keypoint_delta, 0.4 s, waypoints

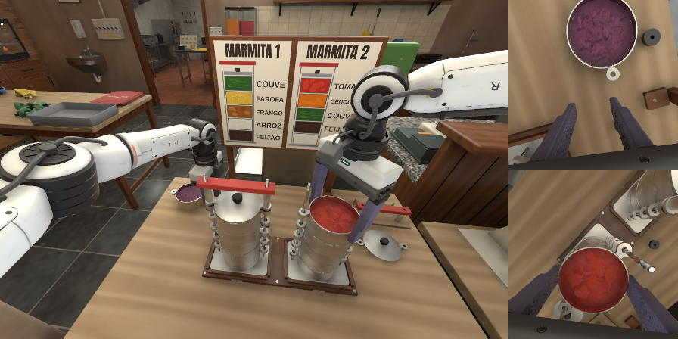R 171 336 275, 0 100 0, -48 0 88, 103. L -139 489 467, 0 100 0, 26 0 96, 55. Base. Head 0 37. Camera 548, 0 61 80, 100 0 0

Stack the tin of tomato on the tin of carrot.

R500501500512500478488499522 L500500500 B500500500
